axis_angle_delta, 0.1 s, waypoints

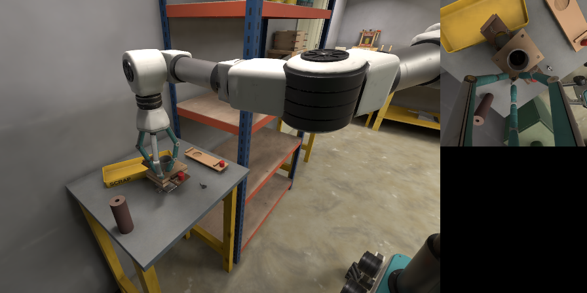R 534 -676 93, 0 0 -100, -51 86 0, 27, tips 0 -20 199, 17 10 200, -17 10 200. Base. Camera 724 -187 476, -56 -65 -51, -76 65 0

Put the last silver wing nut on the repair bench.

position: 0.0 0.0 -0.9; rotation: -0.30 -0.20 0.93 0.6; gripper: 2.7; thumb: 0.0 0.0 0.0; index: 0.0 -0.1 0.0; middle: 0.1 -0.1 0.0
base: 0.0 0.0 0.0
